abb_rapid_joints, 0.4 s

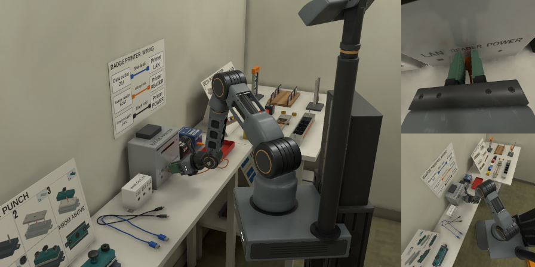R joints 62 52 117 142 55 8, 381 -404 59, 80 -42 -44, -47 -88 -1, 15. Torso joints 537. Base. Camera 390 1293 978, -6 -91 -41, -100 7 0
MoveAbsJ [62.1,52.3,116.7,141.8,55.2,8.0], vmax, fine, tool0;
g_MoveTo 14.9;
Set_torso [537.1];
Set_base [0.0,0.0,0.0];

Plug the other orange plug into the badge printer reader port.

MoveAbsJ [61.3,53.0,115.0,142.4,54.9,8.4], vmax, fine, tool0;
g_MoveTo 0.0;
